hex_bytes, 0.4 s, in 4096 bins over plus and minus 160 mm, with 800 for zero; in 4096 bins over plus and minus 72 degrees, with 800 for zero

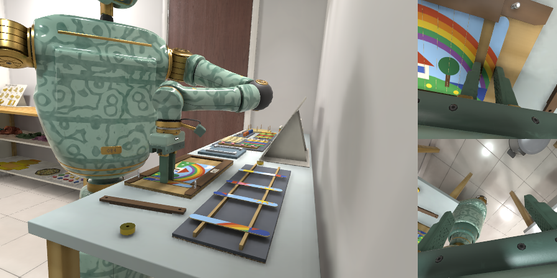R -420 -85 245, 0 100 0, -88 0 -48, 110. L -102 215 645, -1 100 -1, -34 -1 -94, 22. Base. Camera 240, 1 16 99, 100 -5 0

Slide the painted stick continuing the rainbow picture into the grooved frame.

80080080080080080000099996865A80D8043E4CC8800800800
